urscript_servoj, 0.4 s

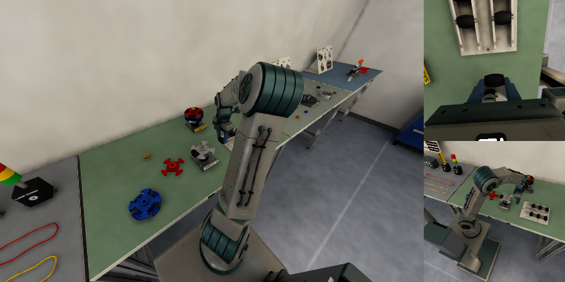R joints 71 21 39 109 -16 55 66, 412 -288 118, 0 -1 -100, -100 0 0, 43. Torso joints 467. Base. Camera -10 100 633, 58 -44 -69, -60 -80 0
servoj([1.2388, 0.3677, 0.6791, 1.9027, -0.2837, 0.9608, 1.1464])
rq_move(155)
set_torso([0.467])
set_base([0.000, 0.000, 0.0000])

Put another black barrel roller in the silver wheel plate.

servoj([1.1664, 0.3327, 0.7340, 1.9445, -0.2648, 0.9552, 1.2604])
rq_move(185)
set_base([0.000, 0.000, 0.0003])
